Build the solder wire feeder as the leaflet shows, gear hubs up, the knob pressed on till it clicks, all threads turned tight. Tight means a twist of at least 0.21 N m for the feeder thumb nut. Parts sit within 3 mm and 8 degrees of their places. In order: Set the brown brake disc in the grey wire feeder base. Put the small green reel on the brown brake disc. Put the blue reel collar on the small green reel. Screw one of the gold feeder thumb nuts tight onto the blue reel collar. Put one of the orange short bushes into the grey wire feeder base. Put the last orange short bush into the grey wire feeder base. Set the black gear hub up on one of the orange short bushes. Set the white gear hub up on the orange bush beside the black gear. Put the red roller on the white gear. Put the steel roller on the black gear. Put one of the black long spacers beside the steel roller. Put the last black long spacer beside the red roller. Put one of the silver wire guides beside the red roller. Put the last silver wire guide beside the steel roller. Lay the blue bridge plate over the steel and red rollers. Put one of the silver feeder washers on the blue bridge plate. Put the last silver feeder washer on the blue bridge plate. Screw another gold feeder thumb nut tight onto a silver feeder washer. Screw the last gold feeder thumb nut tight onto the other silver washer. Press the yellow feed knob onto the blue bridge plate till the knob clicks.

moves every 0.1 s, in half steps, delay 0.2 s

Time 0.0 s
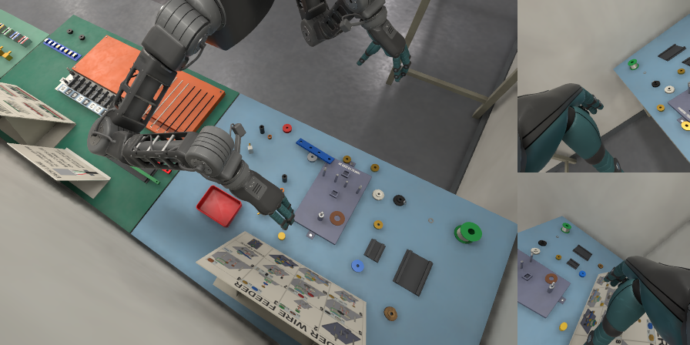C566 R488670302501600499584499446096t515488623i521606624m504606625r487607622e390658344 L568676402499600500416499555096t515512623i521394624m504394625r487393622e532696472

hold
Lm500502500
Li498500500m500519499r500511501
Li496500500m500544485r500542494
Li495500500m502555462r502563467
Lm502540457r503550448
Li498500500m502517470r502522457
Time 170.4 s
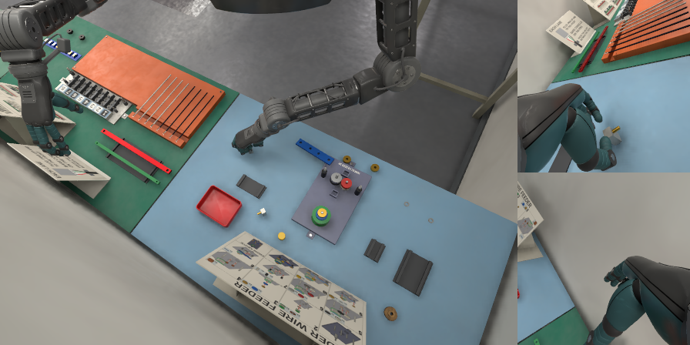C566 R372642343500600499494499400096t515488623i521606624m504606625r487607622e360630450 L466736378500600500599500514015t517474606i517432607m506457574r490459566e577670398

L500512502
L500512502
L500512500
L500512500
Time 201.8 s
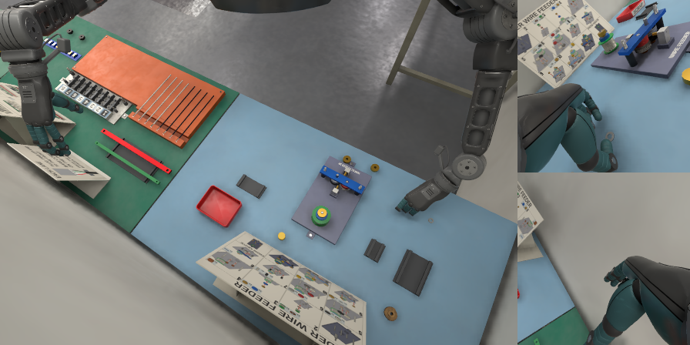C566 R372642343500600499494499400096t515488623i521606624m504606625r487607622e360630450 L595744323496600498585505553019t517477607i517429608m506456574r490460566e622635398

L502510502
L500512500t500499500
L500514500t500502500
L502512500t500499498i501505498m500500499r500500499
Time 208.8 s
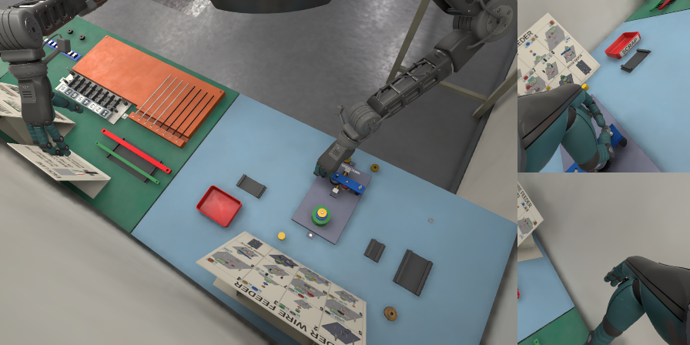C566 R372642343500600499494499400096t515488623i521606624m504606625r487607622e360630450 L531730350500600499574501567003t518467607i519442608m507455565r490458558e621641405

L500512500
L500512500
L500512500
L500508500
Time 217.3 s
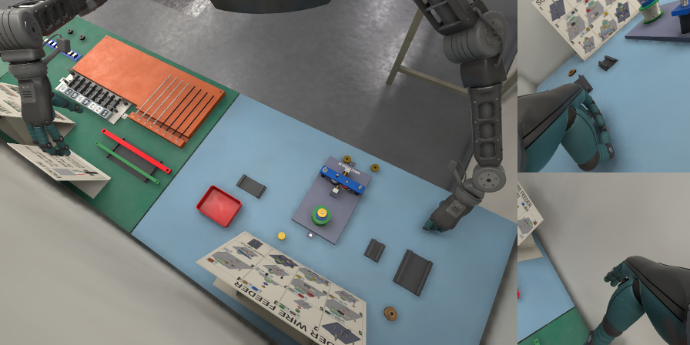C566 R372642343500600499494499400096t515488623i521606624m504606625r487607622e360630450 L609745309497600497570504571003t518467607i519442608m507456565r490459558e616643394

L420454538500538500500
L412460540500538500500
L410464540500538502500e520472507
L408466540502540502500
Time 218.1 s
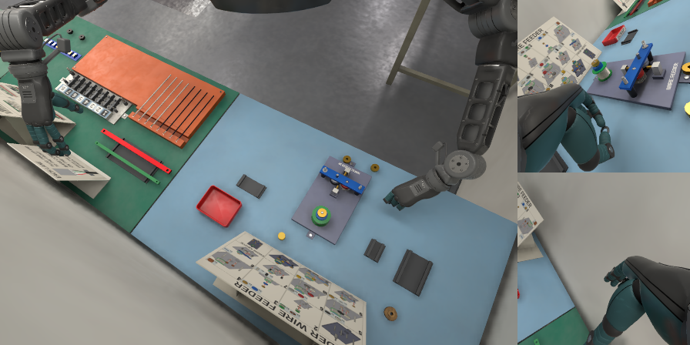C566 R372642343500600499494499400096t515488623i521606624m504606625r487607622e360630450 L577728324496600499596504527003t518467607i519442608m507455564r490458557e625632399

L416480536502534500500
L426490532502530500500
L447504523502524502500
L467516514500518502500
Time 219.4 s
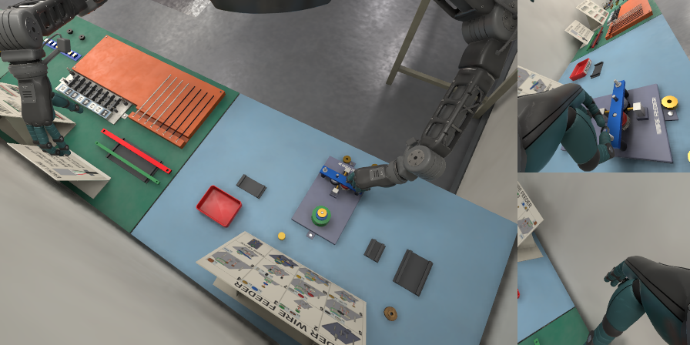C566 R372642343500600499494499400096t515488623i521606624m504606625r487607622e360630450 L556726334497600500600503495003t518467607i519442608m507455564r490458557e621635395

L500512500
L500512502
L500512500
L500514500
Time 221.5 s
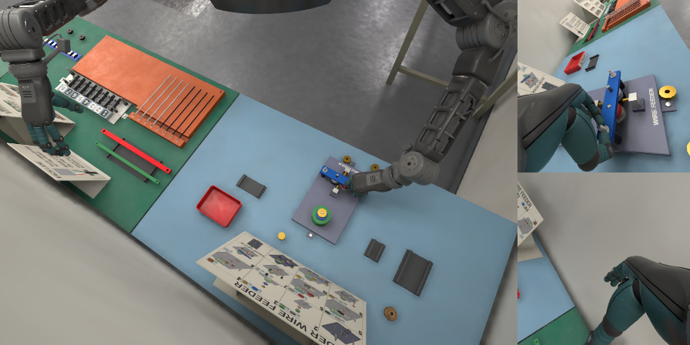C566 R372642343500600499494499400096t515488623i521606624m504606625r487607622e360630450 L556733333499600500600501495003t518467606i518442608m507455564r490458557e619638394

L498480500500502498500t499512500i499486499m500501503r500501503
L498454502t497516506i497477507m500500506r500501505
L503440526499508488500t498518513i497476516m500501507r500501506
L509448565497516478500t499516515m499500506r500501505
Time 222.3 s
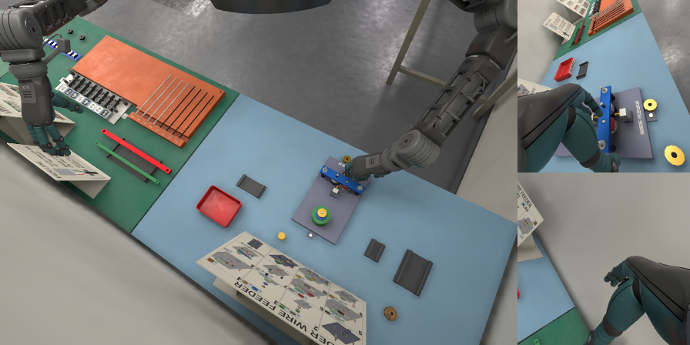C566 R372642343500600499494499400096t515488623i521606624m504606625r487607622e360630450 L559722346515599497597485483046t516494623i515411623m506456573r490460565e627627399

L505548554495514480500
L503544530497510486500
L502530510498506492500
L500516504
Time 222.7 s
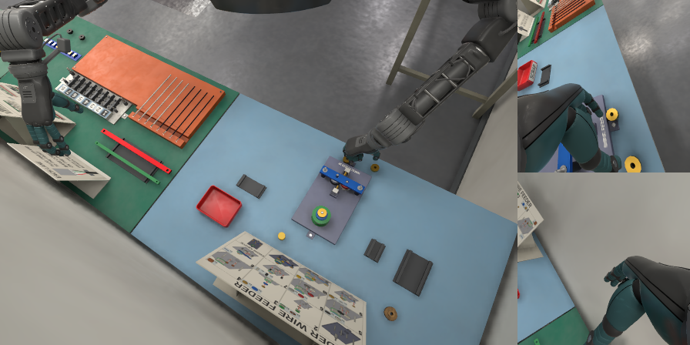C566 R372642343500600499494499400096t515488623i521606624m504606625r487607622e360630450 L561730361530595491591468473047t516495623i515411624m506456574r490460566e627629402

hold
hold
hold
L500502500
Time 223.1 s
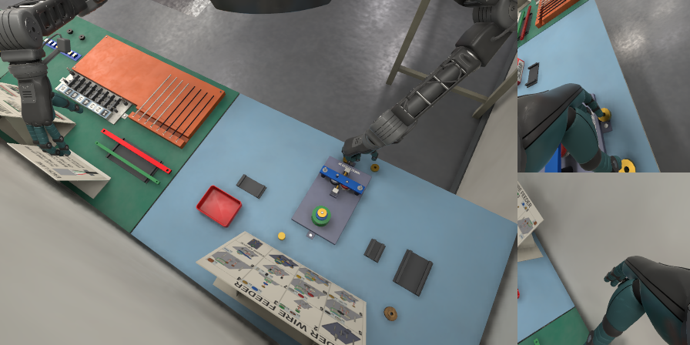C566 R372642343500600499494499400096t515488623i521606624m504606625r487607622e360630449 L561733362533594490589466471047t516496623i515411624m506456574r490460566e626631401

L500506502
L500510504
L500512502
L500512500
L500512500
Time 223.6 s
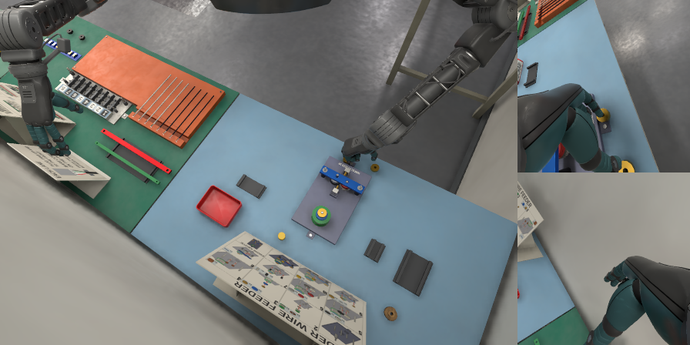C566 R372642343500600499494499400096t515488623i521606624m504606625r487607622e360630450 L561735362533594490589466471047t516496623i515411624m506456574r490460566e626632401

L500508500
L502500500
Li500498501
Li500498501
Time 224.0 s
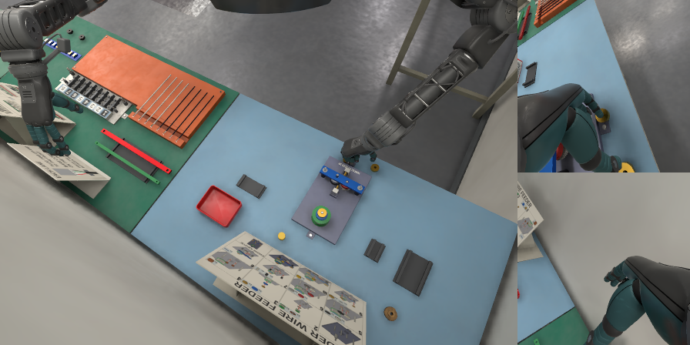C566 R372642343500600499494499400096t515488623i521606624m504606625r487607622e360630450 L561736362532594490590467471046t516496623i515412623m506456574r490460566e625632401

L500500500
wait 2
L502504500i499498500
L502506500
L500506506
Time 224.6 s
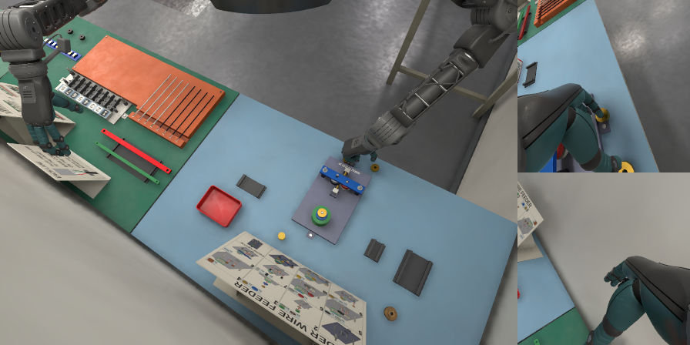C566 R372642343500600499494499400096t515488623i521606624m504606625r487607622e360630450 L561736362532594490590466471047t516496623i515412624m506456574r490460566e626632401

L500506510i500497499
L499506518
L499504526i501495500
L497502530
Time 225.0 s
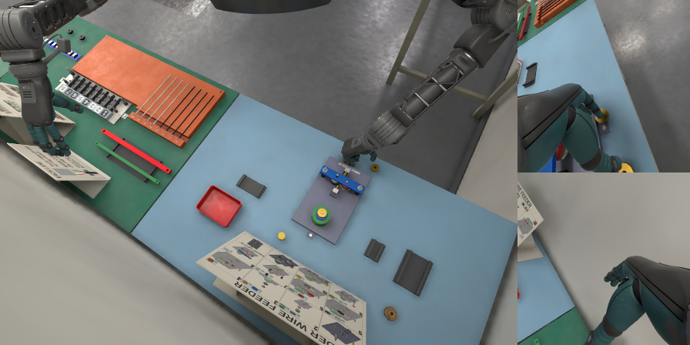C566 R372642343500600499494499400096t515488623i521606624m504606625r487607622e360630450 L560736364532594490590466471046t516496623i514412624m506456574r490460566e626632402

L497504528i502496500
L497504522
L499504516
L502502510
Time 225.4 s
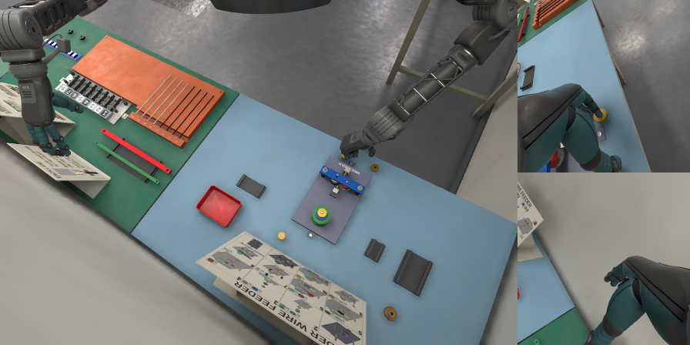C566 R372642343500600499494499400096t515488623i521606624m504606625r487607622e360630450 L560736368532594489590466472047t516496623i514411624m506456574r490460566e627631403

L502498504i502497500
L500492500
L500484500
L500474500i500501500
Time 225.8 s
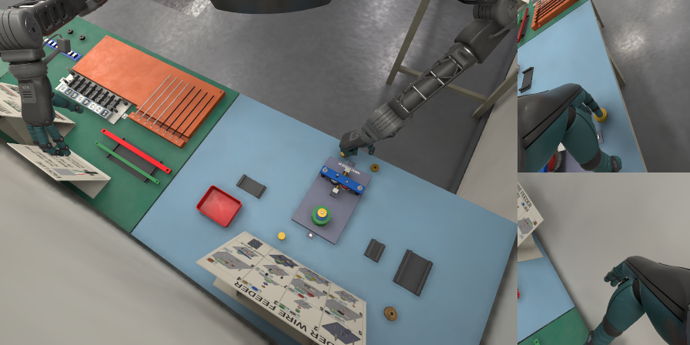C566 R372642343500600499494499400096t515488623i521606624m504606625r487607622e360630450 L560735369532594490590466471048t516496623i516409624m506456574r490460566e627631403

L502468500i499502500
L500476500
hold
Li500501500
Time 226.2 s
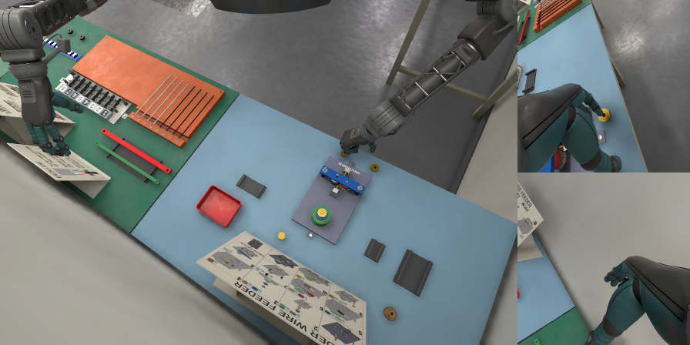C566 R372642343500600499494499400096t515488623i521606624m504606625r487607622e360630449 L560730369533594490590466471048t516495623i516410624m506456574r490460566e628627404

hold
hold
L500488500
L500478500
L500470498
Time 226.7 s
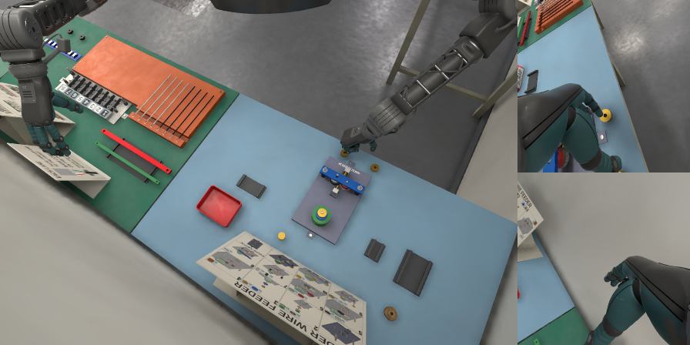C566 R372642343500600499494499400096t515488623i521606624m504606625r487607622e360630449 L560728369532594490590466471047t516496623i515411624m506456574r490460566e629627404

L500470500
L500480500
hold
hold
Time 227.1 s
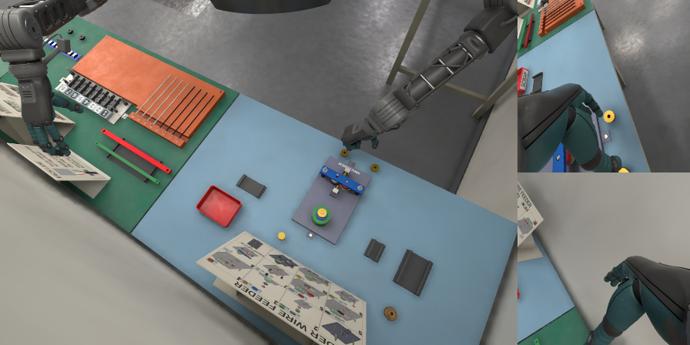C566 R372642343500600499494499400096t515488623i521606624m504606625r487607622e360630450 L560724368533594490589466471047t516496623i515411624m506456574r490460566e630624404

hold
Lt499502501i501498501m500500504
Lt499507501i503495502m499496522
Lt500512501i506488501m499474543
Lt500512500i506489500m500448544
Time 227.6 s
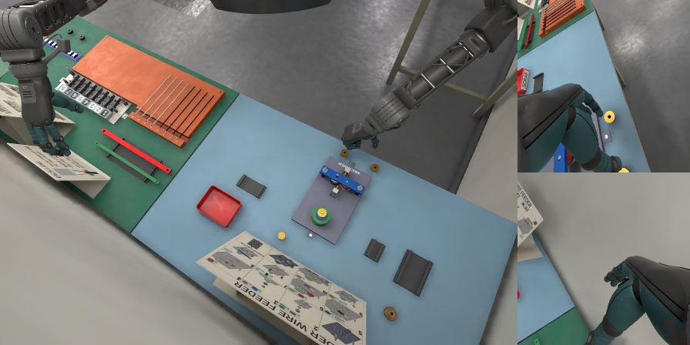C566 R372642343500600499494499400096t515488623i521606624m504606625r487607622e360630450 L560724368533594490589466471055t515500624i517406625m505455589r490460566e630624404

Lt500509499i505494500m501445526
Li503495499m501467506
Lm501484499
Lm500493500
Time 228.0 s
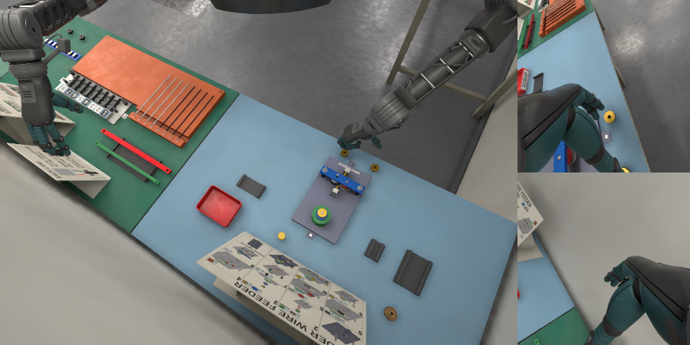C566 R372642343500600499494499400096t515488623i521606624m504606625r487607622e360630450 L560724368533594490589466471096t515511623i523396625m506400626r490460566e630624404

Lt500495501i500507501m500508500
L494506502502502506500t500489501i500515501m500513500
L490512504504504510500t500485501i500514501m500512500
L488518505505504514500t500488500i500511500m500512500
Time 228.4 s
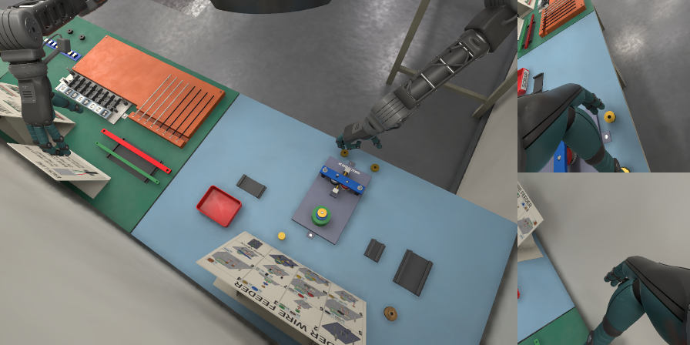C566 R372642343500600499494499400096t515488623i521606624m504606625r487607622e360630450 L560724369531594490590467471088t515506624i524403626m506404625r490460566e630624404

L486518505505504514500t500489500i500511500m500512500
L486518503505504514500t500488500i500511500m500512500
L486518503505504514500t500488500i500511500m500512500
L488522503505504516500t500489500i500505500m500505500
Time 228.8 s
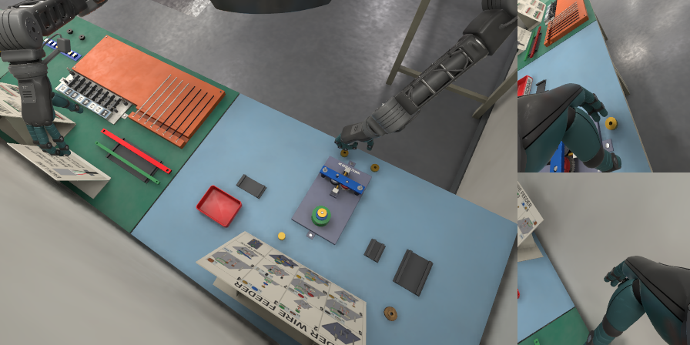C566 R372642343500600499494499400096t515488623i521606624m504606625r487607622e360630450 L556728370522597493592477467057t515490625i524418626m506418625r490460566e629626404

L488522503505504516500t500497500i500506500m500505500
L488522503505504516500t500498500
L488520503505504514500i500502500m500501500
L490518504503504512500t500493499i500503499m500503499r500500498
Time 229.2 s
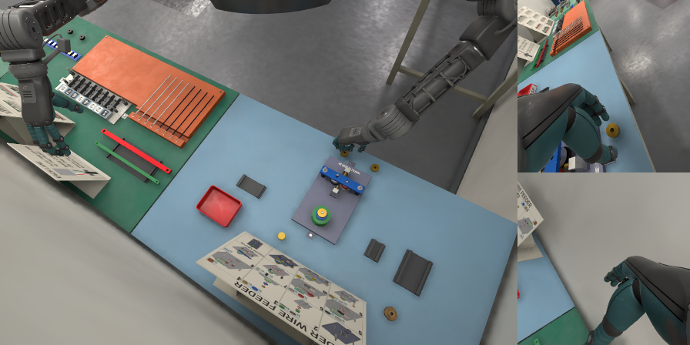C566 R372642343500600499494499400096t515488623i521606624m504606625r487607622e360630450 L553732370511599496593489464041t515482625i524426626m506426625r490460566e628629404

L492516502504502510500t500498500i500501500m500501500r500500501
L494516502504502510500t500495499i500503499m500503499r500500499
L494514500504502510500t500501500i500499500m500499500r500500501
L496510500
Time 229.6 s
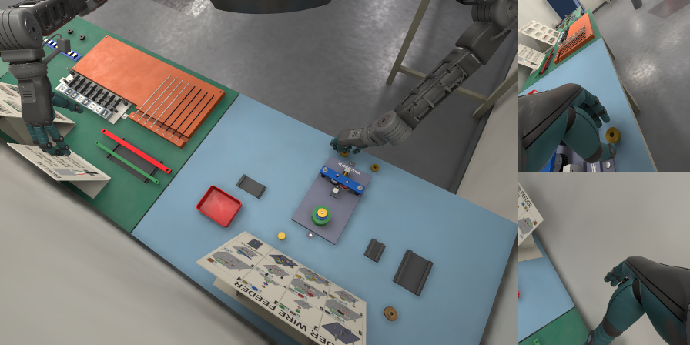C566 R372642343500600499494499400096t515488623i521606624m504606625r487607622e360630450 L551736371502600499592498462033t515477624i524429625m506429624r490460565e626632404

hold
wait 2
L500502502
L500506504502500500500
L500510504
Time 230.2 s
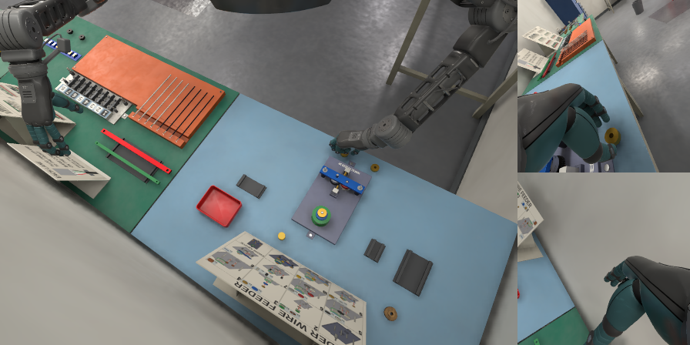C566 R372642343500600499494499400096t515488623i521606624m504606625r487607622e360630450 L551737371500600500592500461036t515478624i524427625m506427625r490460566e626633404

L498510502
L498512500
L500512500
L502512500
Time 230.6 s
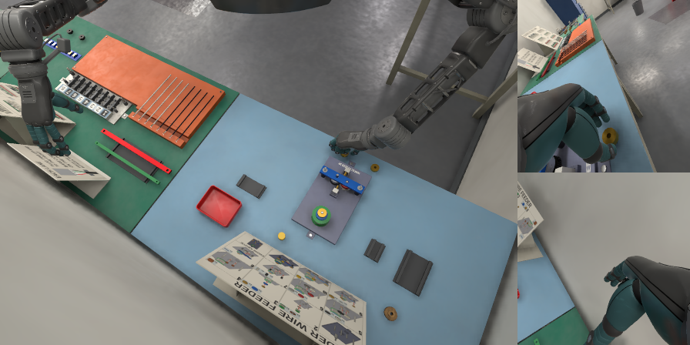C566 R372642343500600499494499400096t515488623i521606624m504606625r487607622e360630450 L550739372500600501592500461036t515478624i524427625m506427625r490460566e625635403

L502512500
L500510500
hold
hold
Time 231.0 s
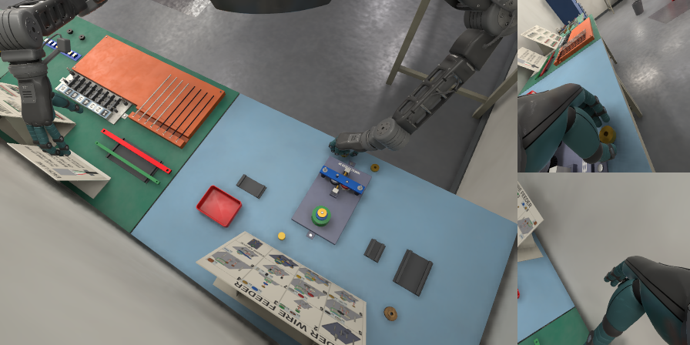C566 R372642343500600499494499400096t515488623i521606624m504606625r487607622e360630450 L551741372500600501592500461036t515478624i524427625m506427625r490460566e624636403

hold
Lt500496500i500504500m500504500
hold
Lt500496500i500504500
Lt500497500i500504500m500504500
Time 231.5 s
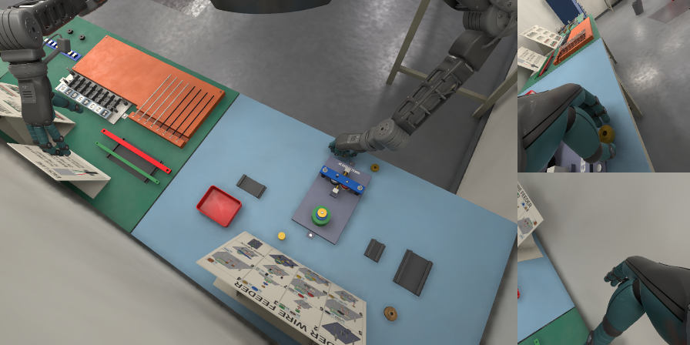C566 R372642343500600499494499400096t515488623i521606624m504606625r487607622e360630450 L551741372500600501592500461029t515475624i524431625m506431625r490460566e624636403

Lt500497500i500504500
Lt500497500i500504500m500504500
Lt500496500i500504500m500504500
Lt500501500i500504500
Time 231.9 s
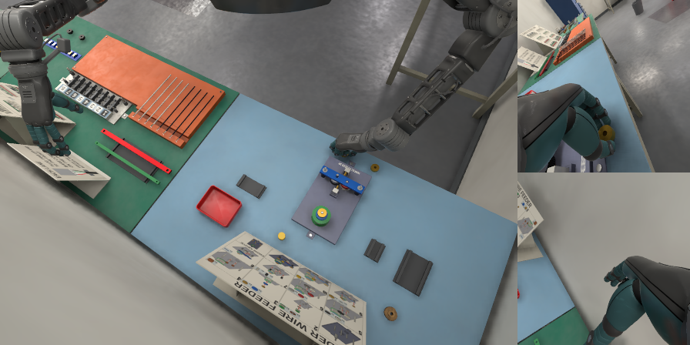C566 R372642343500600499494499400096t515488623i521606624m504606625r487607622e360630450 L551741372500600501592500461023t515473624i524435625m506434625r490460566e624636403

Lt500499500i500499500m500499500
Lt500493498i499502499m500502499r500500499
Lt501485496i499504498m500504498r500500497
Lt501483495i499508498m500508497
L496490498i499508498r500500497
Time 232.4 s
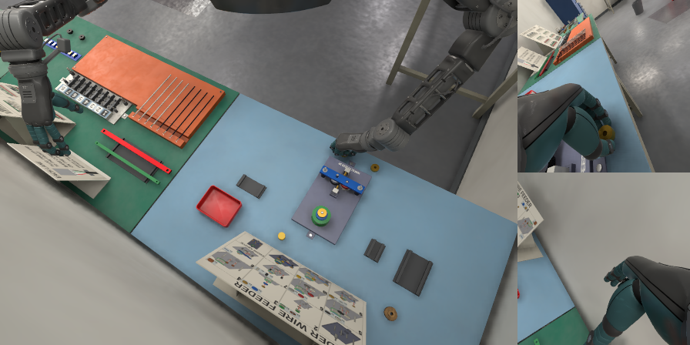C566 R372642343500600499494499400096t515488623i521606624m504606625r487607622e360630450 L551741372500600501592500461020t515471624i523436625m506435625r490460565e624636403

L494470494t501486496r500500497
L485446481m500508497
L468430464r500500497
L448426449t501485496
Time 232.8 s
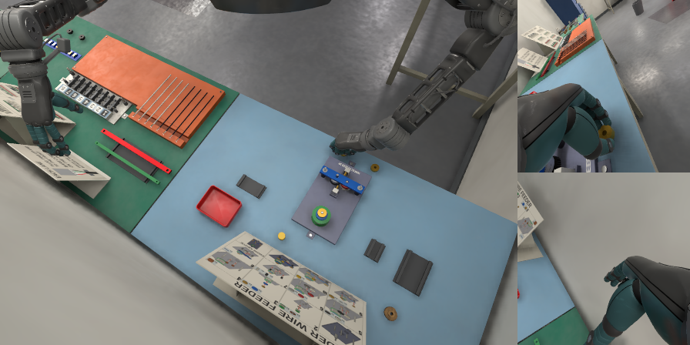C566 R372642343500600499494499400096t515488623i521606624m504606625r487607622e360630449 L549736370500600500592500461019t515470624i524437625m506435625r490460561e625634403

L437432437r500499497
L437444435e472516453
L443458437
L452478450r500499499
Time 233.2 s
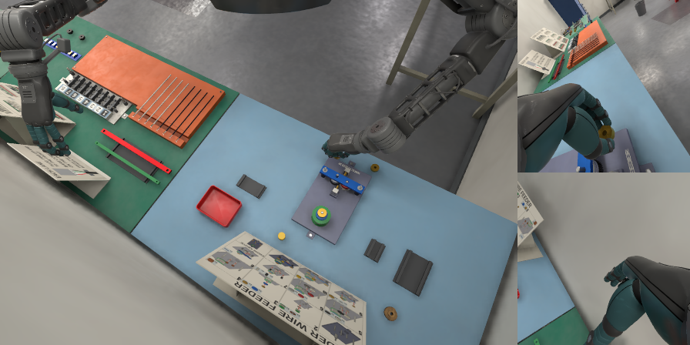C566 R372642343500600499494499400096t515488623i521606624m504606625r487607622e360630450 L538723359500600501592500461019t515470624i524437625m506435625r490459557e622635396

L466500466
L481512481
L492508492r500499499
hold
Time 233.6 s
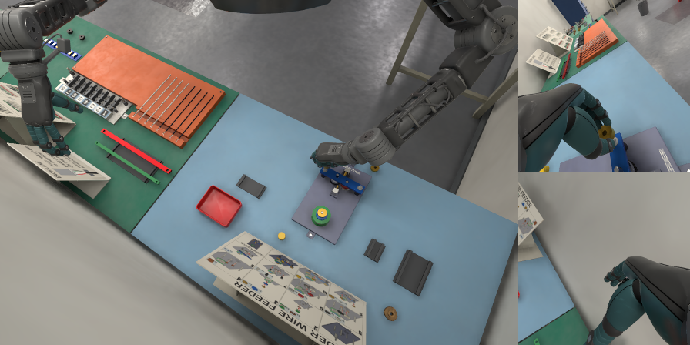C566 R372642343500600499494499400096t515488623i521606624m504606625r487607622e360630450 L531721351500600501592500461019t515470624i524437625m506435625r490458557e616639390

L500500500
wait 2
L502500502498500498500
L504502502
L504506502
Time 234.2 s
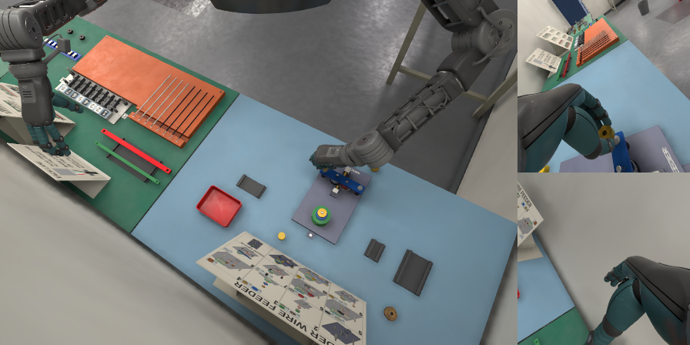C566 R372642343500600499494499400096t515488623i521606624m504606625r487607622e360630450 L530721351500600500592500461019t515470624i524437625m506435625r490457556e616640390

L502510500
L500512500
L500512500
L500512500
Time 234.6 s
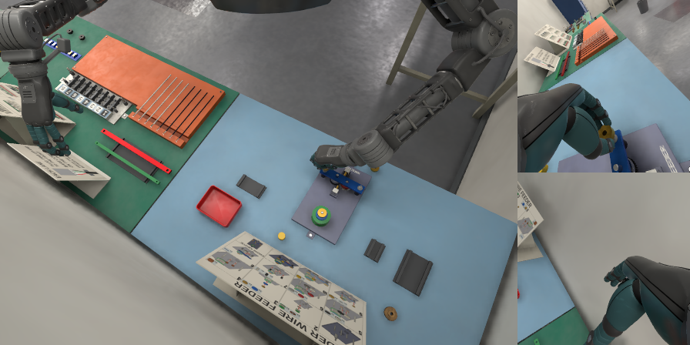C566 R372642343500600499494499400096t515488623i521606624m504606625r487607622e360630450 L531723351501600500592499461019t515470624i524437625m506435625r490457556e616640390

L500512500
L500512500
L500512500
hold
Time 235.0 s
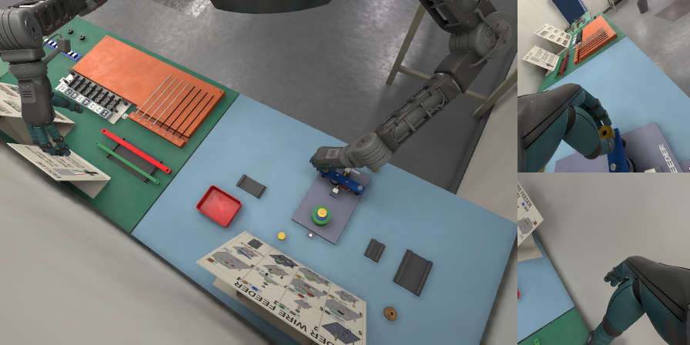C566 R372642343500600499494499400096t515488623i521606624m504606625r487607622e360630450 L531725351501600500592499461019t515470624i524437625m506435625r490457556e615641390

L500500500
hold
L502500500
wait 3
Lt502486496i499506498m499507498
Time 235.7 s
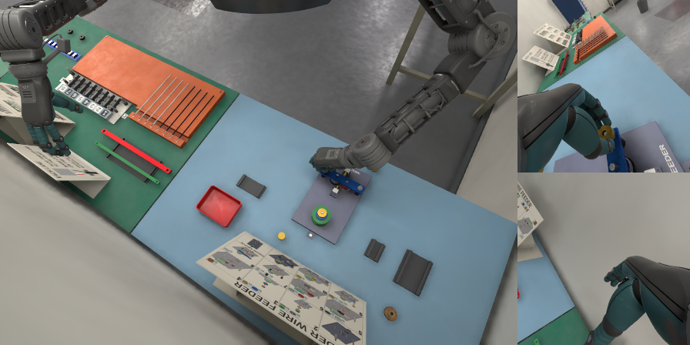C566 R372642343500600499494499400096t515488623i521606624m504606625r487607622e360630450 L531726351501600500592499461020t515470624i524437625m506435625r490457556e615641390

L502498500t501494498i500503499m500503499
L498500498t500501500i500499500m500499500
L494502498t500503500i500498500m501498500
L488502501t500504500i500496500m500496500
L480500505500500502500t500510500i500489500m500490500r500501503
L468500498t499510500m500492500r500501505
L460500490t499507499r500501505
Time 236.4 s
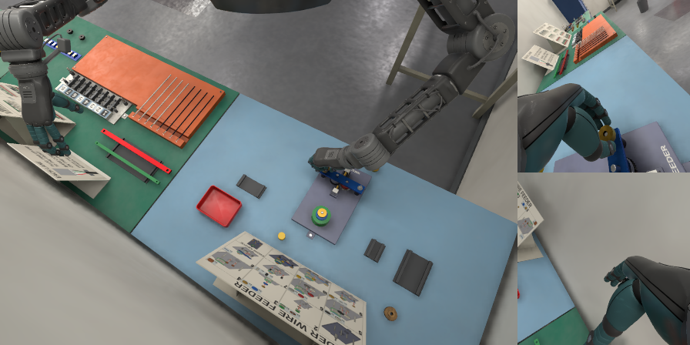C566 R372642343500600499494499400096t515488623i521606624m504606625r487607622e360630450 L528726351500600500592500461038t516481624i524429625m506427625r490458557e614642390

L456500492r500501506
L456500506r500501505
L467502528t499494500r500501504
L480500543t501491500
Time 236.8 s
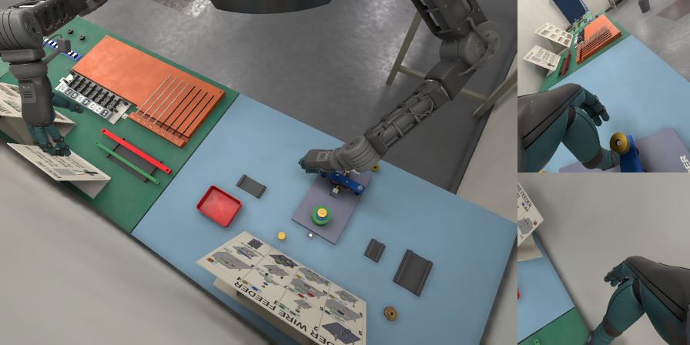C566 R372642343500600499494499400096t515488623i521606624m504606625r487607622e360630450 L522726350500600500592499461051t513491624i524425625m507425625r490459564e609645387

L506502544t504490501
L530504536t508492501
L545504514t508497501
L546504494t507502501
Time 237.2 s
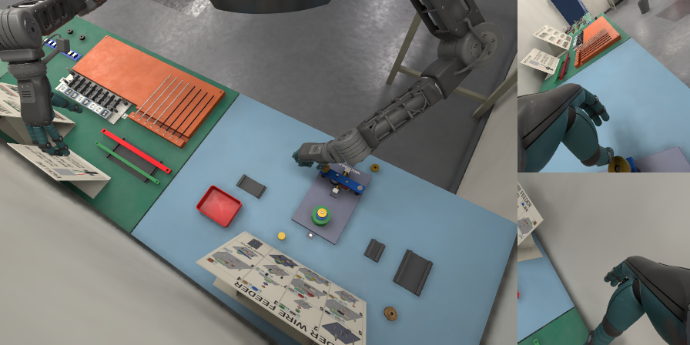C566 R372642343500600499494499400096t515488623i521606624m504606625r487607622e360630450 L521726357500600500592500461037t511477623i524425625m507425625r490460566e612645390

L533502474t504506501
L516500461t500509501
L494498458t496509501
L476500465t493508501
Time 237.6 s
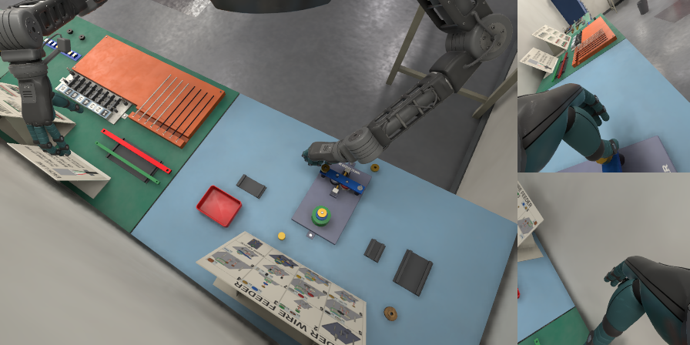C566 R372642343500600499494499400096t515488623i521606624m504606625r487607622e360630450 L527726354500600500592500461037t523477624i524425625m507425625r490460566e614643391

L461500480
L454500502t491496500
L463500528t493491499
L480500543t497489499
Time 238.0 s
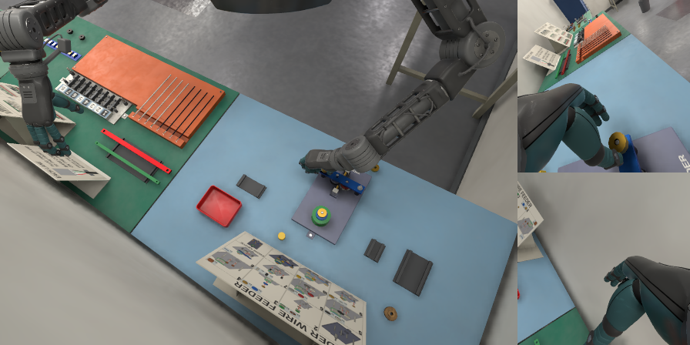C566 R372642343500600499494499400096t515488623i521606624m504606625r487607622e360630450 L522726350500600500592500461052t514492625i524425625m507425625r490460566e609646387

L506500544t502489499
L530502534t506493500
L543504512t507498500
L545502490t506502501
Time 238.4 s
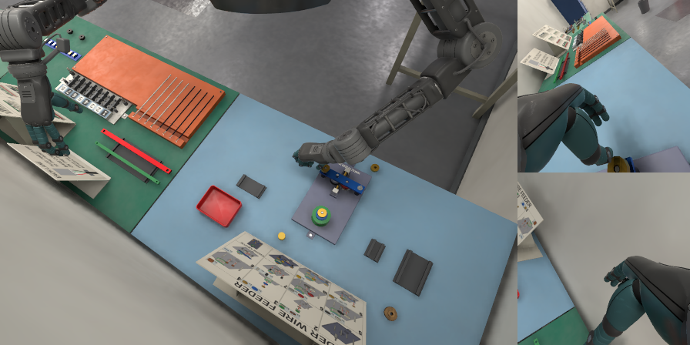C566 R372642343500600499494499400096t515488623i521606624m504606625r487607622e360630450 L521726357500600500592500461037t510476623i524425625m507425625r490460566e612645390

L533502472t504506501
L520502461t501511502e495494484
L494500456t496512502
L476500461t492512501
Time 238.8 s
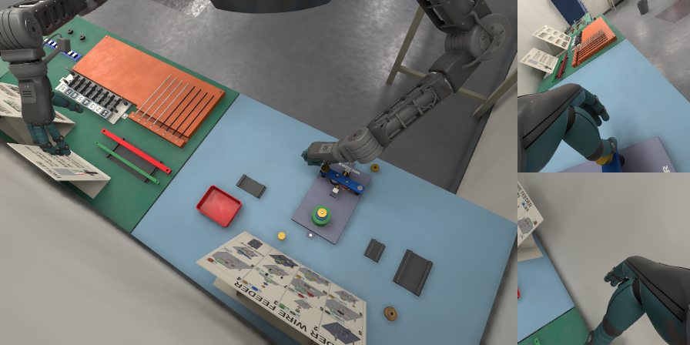C566 R372642343500600499494499400096t515488623i521606624m504606625r487607622e360630450 L527727355500600501592500461034t523474623i524425625m507425625r490460566e614643391

L459498478t491507500
L454498502t490498499
L463500526t492492499
L478500543t496488500
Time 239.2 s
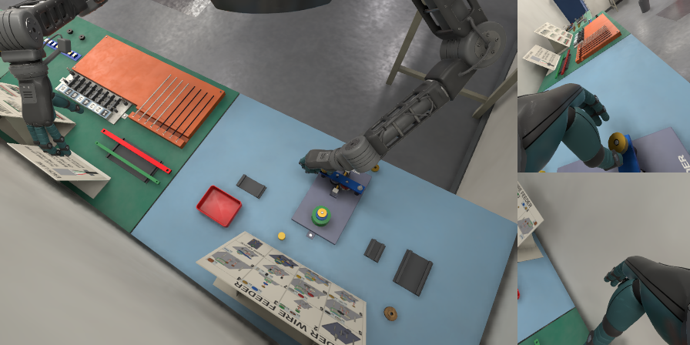C566 R372642343500600499494499400096t515488623i521606624m504606625r487607622e360630450 L522727350500600500592499461054t514494624i524425625m507425625r490460566e609645387

L506502544t502488500
L530502534t506490500
L545504512t508496501
L544504494t508502501
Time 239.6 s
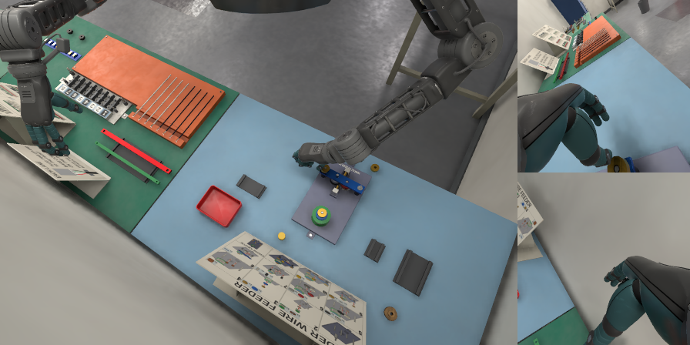C566 R372642343500600499494499400096t515488623i521606624m504606625r487607622e360630450 L521726357500600500592500461037t508476623i524425625m507425625r490460566e612645390

L533504474t507507502
L522502461t503512502
L510500454t498514502
L504498458t493514501
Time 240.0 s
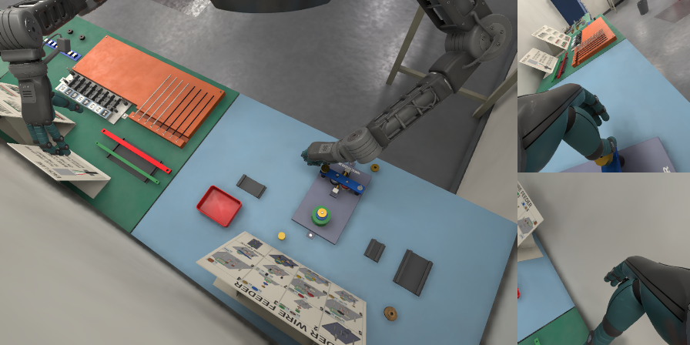C566 R372642343500600499494499400096t515488623i521606624m504606625r487607622e360630450 L527727355500600501592500461033t523473623i524425625m507425625r490460566e614643390

L507496476t491509500
L518498499t493502500
L520500509t498497500
Lt500495500
